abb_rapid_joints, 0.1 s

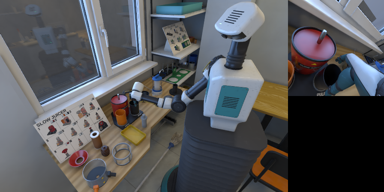R joints 33 -8 68 -37 -76 52, 597 -243 130, 2 -1 -100, 66 -75 2, 96, tips 15 -9 124, 24 103 125, 6 104 125, -10 41 64, -22 40 56. Torso joints 399. Base. Camera 146 667 884, 30 -77 -57, -94 -33 -5
MoveAbsJ [32.6,-7.9,68.3,-36.5,-76.0,52.3], vmax, fine, tool0;
g_MoveTo 96.0;
Set_thumb [15.3,-9.3,124.0];
Set_index [23.7,102.7,125.2];
Set_middle [6.5,103.7,125.3];
Set_ring [-9.9,40.8,64.1];
Set_little [-22.1,40.4,56.4];
Set_torso [399.3];
Set_base [0.0,0.0,0.0];

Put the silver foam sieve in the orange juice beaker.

MoveAbsJ [31.5,-7.0,75.9,-35.6,-82.1,49.1], vmax, fine, tool0;
Set_thumb [15.2,-11.8,122.8];
Set_index [23.7,105.5,124.2];
Set_middle [6.5,106.7,125.3];
Set_ring [-9.9,40.8,66.1];
Set_little [-22.1,40.4,58.4];
Set_base [0.0,0.1,0.0];
